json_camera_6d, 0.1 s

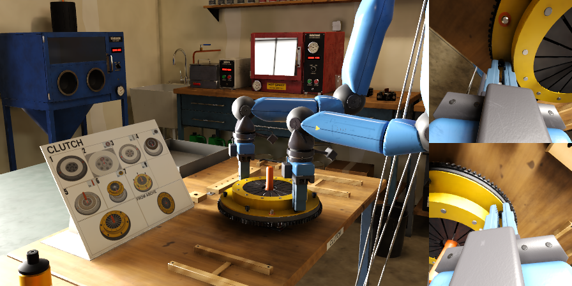R 93 114 1439, 1 97 23, -9 -23 97, 11. L 224 163 1217, 1 97 23, -9 -23 97, 11. Base. Camera 1343, -1 -97 -23
{"right": {"position": [0.093, 0.114, 1.439], "rotation": [-0.995, 0.030, -0.090, -0.094, -0.226, 0.970], "gripper": 0.011}, "left": {"position": [0.224, 0.163, 1.217], "rotation": [-0.995, 0.035, -0.088, -0.094, -0.226, 0.970], "gripper": 0.011}, "base": [0.000, 0.000, 0.000]}

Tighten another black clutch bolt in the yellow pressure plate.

{"right": {"position": [0.094, 0.113, 1.443], "rotation": [-0.913, -0.085, 0.399, 0.408, -0.213, 0.888], "gripper": 0.000}, "left": {"position": [0.223, 0.164, 1.213], "rotation": [-0.913, -0.081, 0.401, 0.408, -0.214, 0.887], "gripper": 0.000}, "base": [0.000, 0.000, 0.000]}
